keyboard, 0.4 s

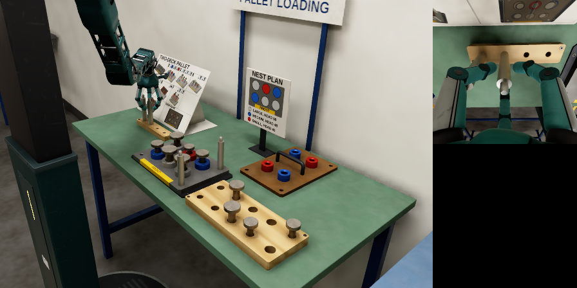R -285 581 1534, 0 100 0, 14 0 -99, 32, tips 0 -25 152, 21 12 152, -21 12 152. Base. Camera 1511, 1 45 90, 100 -1 0

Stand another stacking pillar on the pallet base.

> x7 thumb 0 5 0 index -4 -2 0 middle 5 -3 0
